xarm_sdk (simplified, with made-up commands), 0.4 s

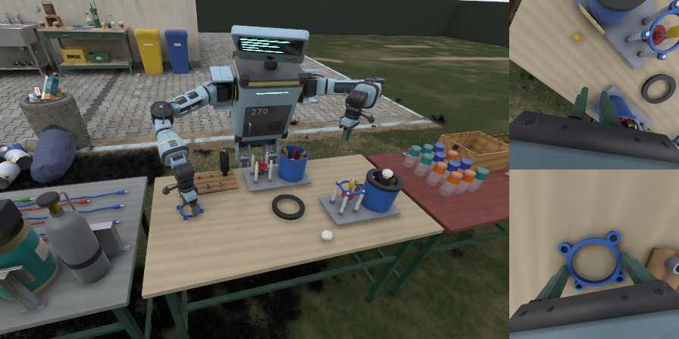R 464 -469 13, 0 0 -100, -92 -39 0, 93. L 407 307 272, 0 0 -100, 50 -86 0, 23. Base. Camera 1294 -402 833, -77 22 -59, 24 97 4
right.set_servo_cartesian([464.3, -469.3, 13.5, -179.9, 0.2, -67.3])
right.set_gripper_position(721)
left.set_servo_cartesian([407.5, 306.8, 272.1, -180.0, -0.3, 30.1])
left.set_gripper_position(175)
base.move(0.0, 0.0, 0.0)

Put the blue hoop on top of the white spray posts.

right.set_servo_cartesian([464.3, -469.3, 35.4, -179.9, 0.2, -67.3])
right.set_gripper_position(688)
base.move(0.0, -0.2, 0.0)
